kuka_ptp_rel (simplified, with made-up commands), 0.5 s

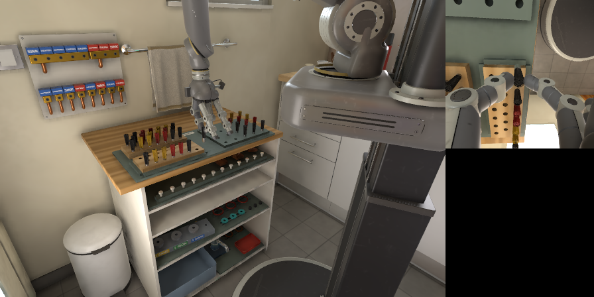R joints -16 51 -41 116 44 45 133, 493 -146 116, -5 2 -100, -87 49 5, 12, tips 0 -20 176, 30 118 163, 0 15 178, -30 114 166. Torso joints 869. Base. Camera 63 660 485, 36 -82 -45, -91 -40 1

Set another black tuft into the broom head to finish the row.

PTP_REL {A1 -1.82, A2 1.52, A3 2.01, A4 -1.56, A5 0.80, A6 -1.06, A7 3.78}
GRIP(0.0)
